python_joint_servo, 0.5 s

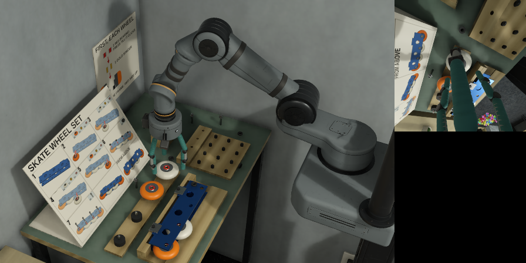R joints 8 -17 50 102 -8 33 22, 590 42 75, -1 0 -100, -36 -93 0, 91. Torso joints 895. Base. Camera -27 1135 1304, 32 -68 -66, -90 -43 1
arm.servo_j([0.135, -0.302, 0.871, 1.784, -0.142, 0.573, 0.386])
arm.gripper.move(0.091)
torso.move(0.895)
base.move(0.000, 0.000, 0.000)

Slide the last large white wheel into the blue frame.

arm.servo_j([0.136, -0.298, 0.885, 1.768, -0.154, 0.567, 0.380])
